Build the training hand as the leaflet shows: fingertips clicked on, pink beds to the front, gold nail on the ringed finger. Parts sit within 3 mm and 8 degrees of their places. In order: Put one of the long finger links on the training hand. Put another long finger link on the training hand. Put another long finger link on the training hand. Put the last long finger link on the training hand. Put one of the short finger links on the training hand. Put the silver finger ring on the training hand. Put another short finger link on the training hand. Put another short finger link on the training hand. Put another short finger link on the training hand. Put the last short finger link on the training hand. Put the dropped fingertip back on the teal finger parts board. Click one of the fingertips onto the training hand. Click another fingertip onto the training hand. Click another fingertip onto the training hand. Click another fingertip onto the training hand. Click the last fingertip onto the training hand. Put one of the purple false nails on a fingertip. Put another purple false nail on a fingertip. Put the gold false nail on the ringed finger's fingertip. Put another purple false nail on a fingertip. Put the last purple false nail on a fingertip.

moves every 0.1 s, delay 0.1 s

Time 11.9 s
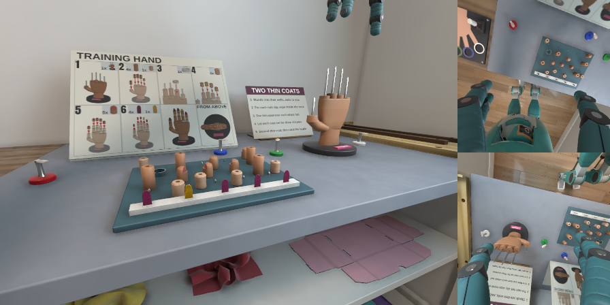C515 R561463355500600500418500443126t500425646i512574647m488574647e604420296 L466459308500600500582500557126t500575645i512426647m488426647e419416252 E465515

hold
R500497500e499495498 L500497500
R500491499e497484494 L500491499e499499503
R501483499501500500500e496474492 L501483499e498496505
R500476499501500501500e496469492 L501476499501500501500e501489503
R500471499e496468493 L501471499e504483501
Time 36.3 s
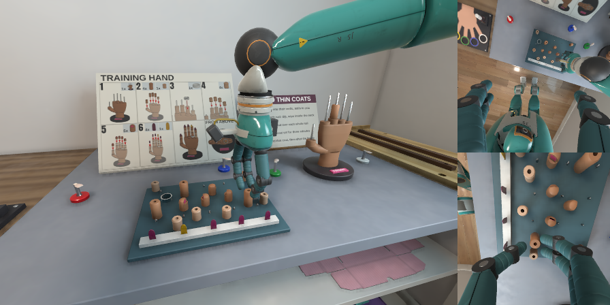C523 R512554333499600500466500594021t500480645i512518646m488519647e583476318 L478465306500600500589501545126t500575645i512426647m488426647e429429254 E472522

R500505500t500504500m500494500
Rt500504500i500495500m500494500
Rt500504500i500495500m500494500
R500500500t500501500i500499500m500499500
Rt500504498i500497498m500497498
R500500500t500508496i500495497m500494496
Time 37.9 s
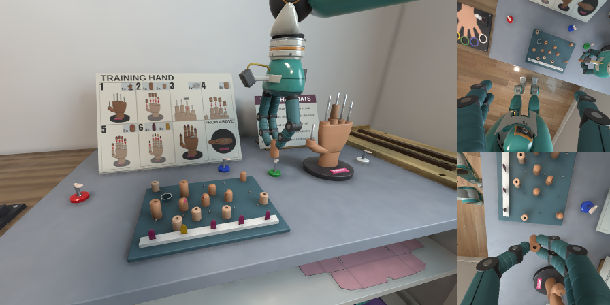C523 R527530345499600502464498593009t500486645i512512646m488512646e595464313 L478465306500600500589501545126t500575645i512426647m488426647e429429254 E472522

R540455531501498500500e514479489
R539455530
R538457530501499499500
R538462531501499500500
R537475529501498500500
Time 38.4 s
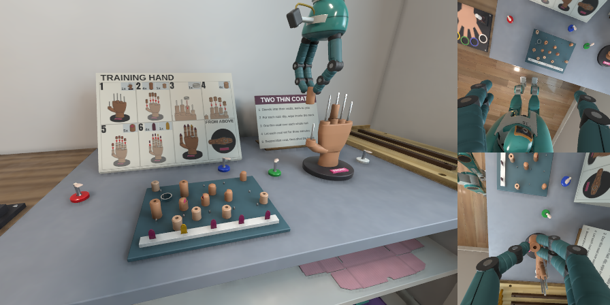C523 R549505361499600503461497592009t500486645i512512646m488512646e602454307 L478465306500600500589501545126t500575645i512426647m488426647e429429254 E472522

R533489526
R525501520501499499500
R516510514
R508511507
R503507502501500500500
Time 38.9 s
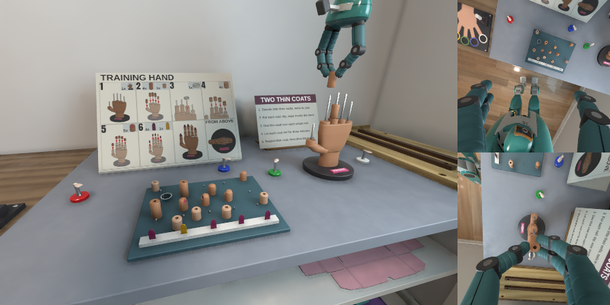C523 R564500374498600503459496591009t500486645i512512646m488512646e602453307 L478465306500600500589501545126t500575645i512426647m488426647e429429254 E472522

hold
hold
hold
hold
hold
R500502501499500501500
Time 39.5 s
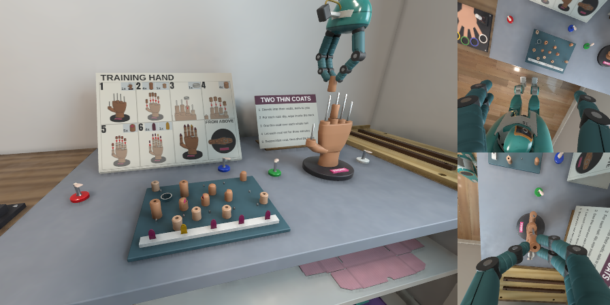C523 R565502374498600504459495591009t500486645i512512646m488512646e603454307 L478465306500600500589501545126t500575645i512426647m488426647e429429254 E472522

R500504501499500502500
R499505501
R500506500
R500510500
R500513500
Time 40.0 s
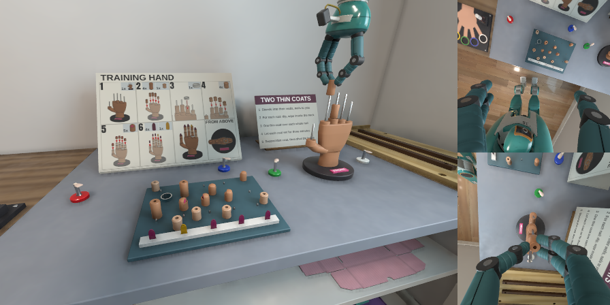C523 R565505374497600503459496591009t500486645i512512646m488512646e603455307 L478465306500600500589501545126t500575645i512426647m488426647e429429254 E472522

R499516500
R500518500
R500518500
R500518500
R500519500
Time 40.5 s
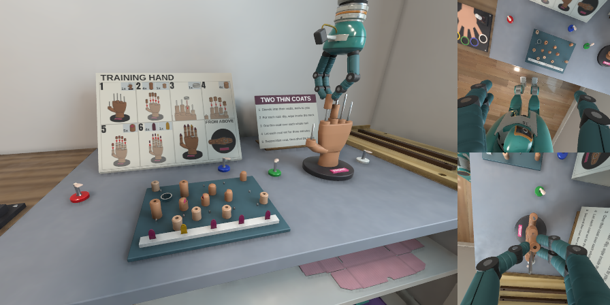C523 R565514374497600503459496591009t500486645i512512646m488512646e604457307 L478465306500600500589501545126t500575645i512426647m488426647e429429254 E472522

R500518500
R500512500
R500507500t500506498i500494498m500494498
Rt500502499i500498499m500498499
Rt500499500i500501500m500501500
